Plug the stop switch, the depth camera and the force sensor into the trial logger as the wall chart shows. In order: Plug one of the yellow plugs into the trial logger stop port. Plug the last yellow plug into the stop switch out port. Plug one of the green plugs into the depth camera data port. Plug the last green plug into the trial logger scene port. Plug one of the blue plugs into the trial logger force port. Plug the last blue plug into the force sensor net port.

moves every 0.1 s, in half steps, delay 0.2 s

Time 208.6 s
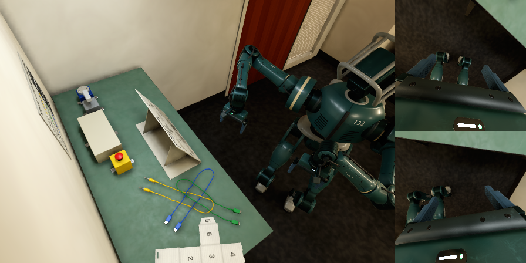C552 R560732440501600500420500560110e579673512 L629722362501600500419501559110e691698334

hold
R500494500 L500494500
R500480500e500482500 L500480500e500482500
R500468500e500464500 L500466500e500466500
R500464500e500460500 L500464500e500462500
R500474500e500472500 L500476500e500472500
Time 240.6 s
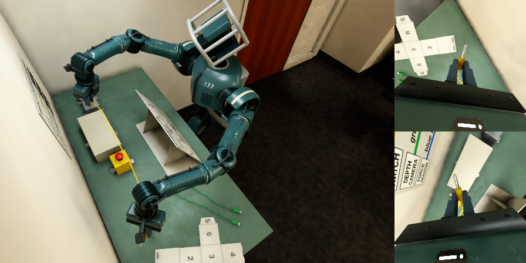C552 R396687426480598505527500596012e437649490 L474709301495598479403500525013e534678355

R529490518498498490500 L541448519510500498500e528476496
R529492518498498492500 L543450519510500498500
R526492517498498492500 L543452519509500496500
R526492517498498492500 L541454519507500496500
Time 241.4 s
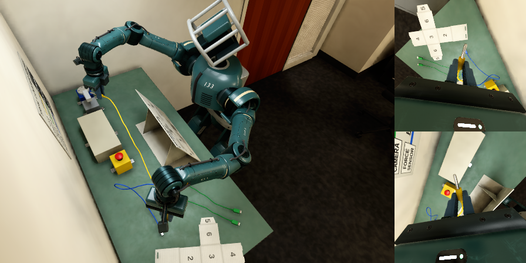C552 R408683433491600502525500597012e435646502 L491688308498600492403500524013e545669353

L509492502e507486503
R500500500
Re504494499
hold
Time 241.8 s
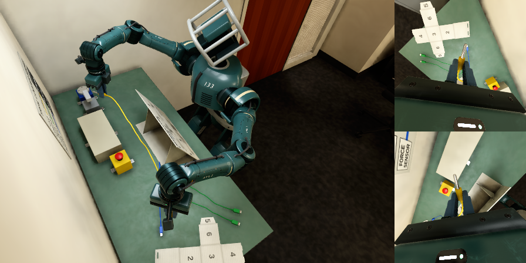C552 R409683434493600502524500597012e434646504 L494685309498600494403500524013e547665353

hold
hold
hold
hold
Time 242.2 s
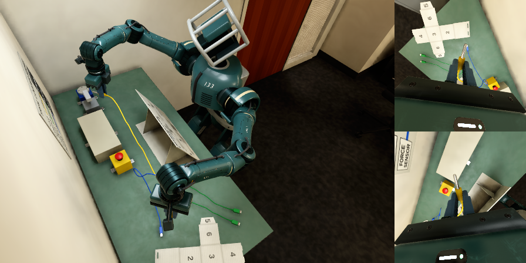C552 R409683434493600502524500597012e435645504 L494685309498600494403500524013e547665353

hold
hold
hold
hold
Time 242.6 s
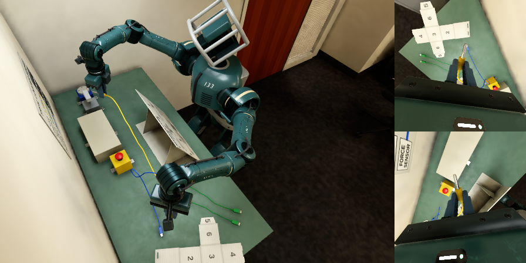C552 R409683434493600502524500597012e435645504 L494685309498600494403500524013e547665353

hold
hold
hold
hold
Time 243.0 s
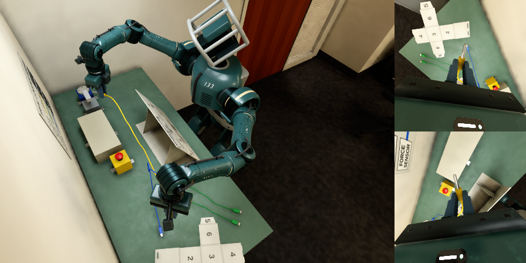C552 R409683434493600502524500597012e435645504 L494685309498600494403500524013e547665353

hold
hold
hold
hold
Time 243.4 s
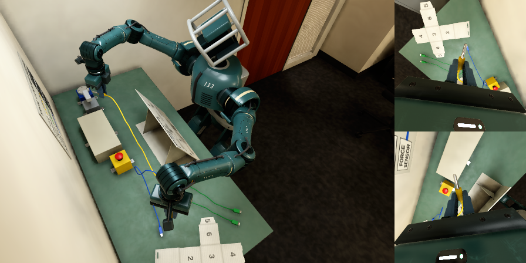C552 R409683434493600502524500597012e435645504 L494685309498600494403500524013e547665353

hold
hold
hold
hold
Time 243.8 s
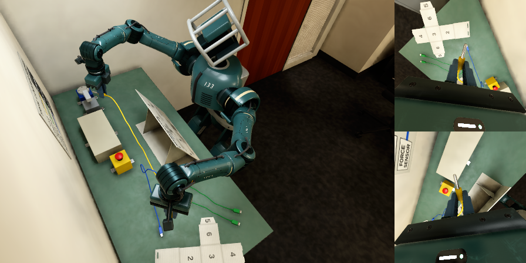C552 R409683434493600502524500597012e435645504 L494685309498600494403500524013e547665353

hold
hold
hold
hold
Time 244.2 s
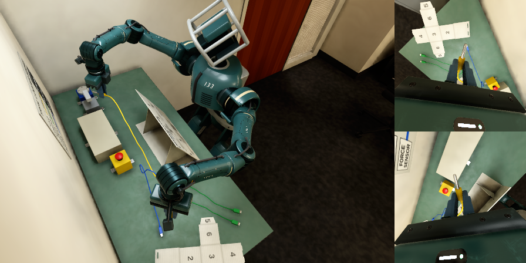C552 R409683434493600502524500597012e435645504 L494685309498600494403500524013e547665353

hold
hold
hold
hold
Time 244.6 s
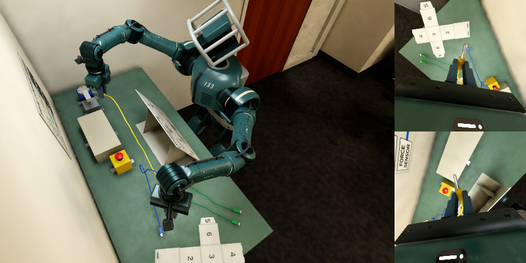C552 R409683434493600502524500597012e435645504 L494685309498600494403500524013e547665353

hold
hold
hold
hold
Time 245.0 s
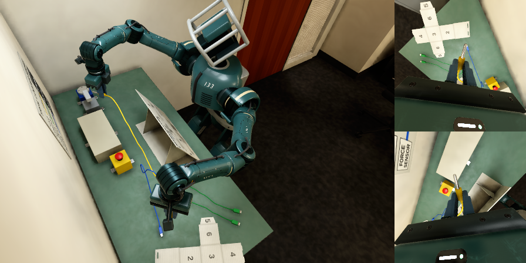C552 R409683434493600502524500597012e435645504 L494685309498600494403500524013e547665353

hold
hold
hold
hold
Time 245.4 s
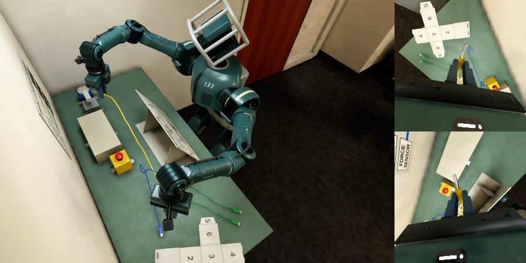C552 R409683434493600502524500597012e435645504 L494685309498600494403500524013e547665353

hold
hold
hold
hold
